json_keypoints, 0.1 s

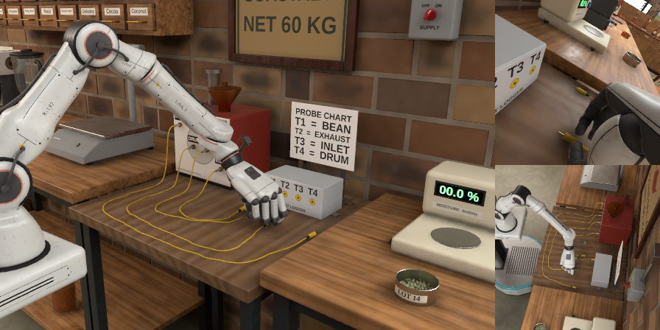R 630 -319 9, 14 -2 -99, -8 -100 1, 3, tips 24 49 154, 26 85 157, 9 61 105, -14 57 94, -30 55 85. Camera -430 -995 580, 78 55 -30, 57 -82 0
{"arm": {"points": [612.9, -316.2, 127.8, 631.1, -307.5, 9.0, 629.3, -330.1, 9.2], "thumb": [24.0, 49.1, 154.3], "index": [25.6, 84.7, 157.0], "middle": [9.3, 61.4, 105.3], "ring": [-13.8, 57.0, 93.9], "little": [-30.0, 55.1, 84.8]}}

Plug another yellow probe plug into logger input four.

{"arm": {"points": [613.6, -315.8, 119.3, 630.6, -307.3, 0.3, 628.8, -329.7, 0.6], "thumb": [23.5, 49.1, 154.4], "index": [25.5, 84.5, 157.0], "middle": [9.2, 61.5, 105.5], "ring": [-13.8, 57.1, 93.7], "little": [-30.2, 55.6, 84.3]}}
